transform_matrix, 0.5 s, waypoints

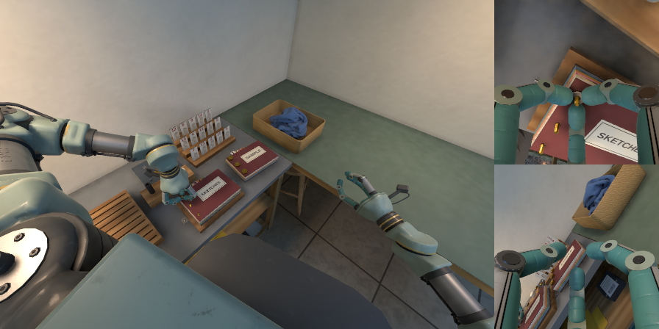R 587 -79 141, 64 77 -2, 6 -8 -99, 26, tips 0 -21 146, 18 10 146, -18 11 146. L 307 411 55, 0 0 -100, 73 68 0, 11, tips 0 15 133, 12 -6 133, -11 -6 133. Base. Head 28 48. Camera 94 37 647, 59 31 -75, 46 -89 0
right matrix: 0.767 0.065 0.638 0.587 -0.633 -0.083 0.770 -0.079 0.103 -0.994 -0.023 0.141; gripper: 0.026; thumb: 0.000 -0.021 0.146; index: 0.018 0.010 0.146; middle: -0.018 0.011 0.146
left matrix: -0.683 0.731 0.000 0.307 0.731 0.683 0.000 0.411 0.000 0.000 -1.000 0.055; gripper: 0.011; thumb: 0.000 0.015 0.133; index: 0.012 -0.006 0.133; middle: -0.011 -0.006 0.133
base: 0.000 0.000 0.000
head: 0.483 0.844

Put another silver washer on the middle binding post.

right matrix: 0.767 0.065 0.638 0.587 -0.633 -0.083 0.770 -0.079 0.103 -0.994 -0.022 0.141; thumb: 0.000 -0.022 0.146
left matrix: -0.679 0.734 -0.004 0.307 0.734 0.679 0.002 0.411 0.004 -0.001 -1.000 0.075; gripper: 0.028; thumb: 0.000 0.021 0.133; index: 0.019 -0.011 0.133; middle: -0.020 -0.011 0.133
head: 0.465 0.846
